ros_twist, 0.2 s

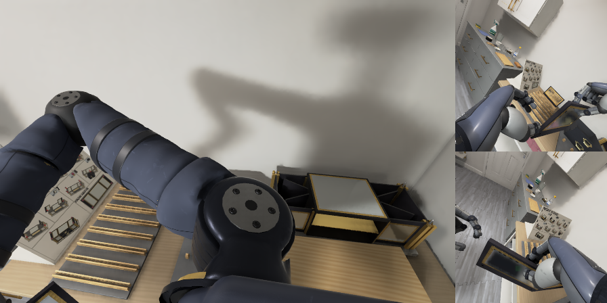R 449 -100 328, 0 0 -100, 87 -50 0, 3, tips 15 36 124, 25 53 126, 6 55 125, -10 43 56, -22 41 51. L 525 31 273, -48 -83 -26, -87 50 1, 26, tips 15 -27 124, 24 -68 125, 7 -68 125, -10 -40 66, -22 -39 59. Base. Head -81 37. Camera 63 -85 768, 12 -79 -60, -99 -15 0

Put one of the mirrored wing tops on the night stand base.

right_twist: {linear: {x: 0.000, y: 0.000, z: 0.000}, angular: {x: 0.00, y: 0.00, z: 0.00}}
right_gripper: {position: 0.000}
right_thumb: {thumb_x: 0.000, thumb_y: 0.000, thumb_z: 0.000}
right_index: {index_x: 0.000, index_y: 0.000, index_z: 0.000}
right_middle: {middle_x: 0.000, middle_y: 0.000, middle_z: 0.000}
right_ring: {ring_x: 0.000, ring_y: 0.000, ring_z: 0.000}
right_little: {little_x: 0.000, little_y: 0.000, little_z: 0.000}
left_twist: {linear: {x: -0.027, y: -0.039, z: -0.013}, angular: {x: 0.00, y: 0.00, z: 0.00}}
left_gripper: {position: 0.026}
left_thumb: {thumb_x: 0.000, thumb_y: 0.000, thumb_z: 0.000}
left_index: {index_x: 0.000, index_y: 0.000, index_z: 0.000}
left_middle: {middle_x: 0.000, middle_y: 0.000, middle_z: 0.000}
left_ring: {ring_x: 0.000, ring_y: 0.000, ring_z: 0.000}
left_little: {little_x: 0.000, little_y: 0.000, little_z: 0.000}
cmd_vel: {linear: {x: 0.000, y: 0.000}, angular: {z: 0.00}}
head: {pan: 0.00, tilt: 0.00}
